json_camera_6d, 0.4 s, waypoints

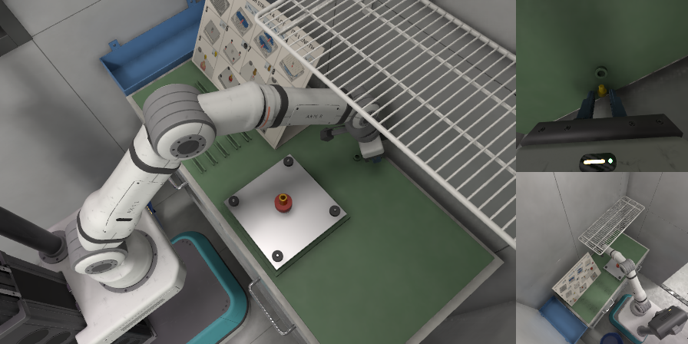R 296 -49 934, 42 37 83, -11 -88 45, 27. Base. Camera 868, -9 -45 -89
{"arm": {"position": [0.296, -0.049, 0.934], "rotation": [-0.902, 0.279, 0.330, -0.108, -0.884, 0.454], "gripper": 0.027}, "base": [0.000, 0.000, 0.000]}

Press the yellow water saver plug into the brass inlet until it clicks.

{"arm": {"position": [0.297, -0.046, 0.940], "rotation": [-0.901, 0.280, 0.331, -0.108, -0.884, 0.454], "gripper": 0.000}, "base": [0.000, 0.000, -0.001]}
